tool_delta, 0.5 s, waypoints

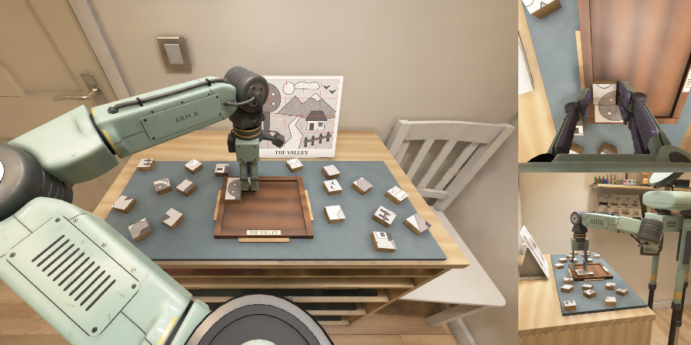R -25 407 391, 1 100 0, 0 0 -100, 46. Base. Head 0 45. Camera 467, 0 70 71, 100 0 0

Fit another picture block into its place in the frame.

R323498486500499461500 B500500500 E500500
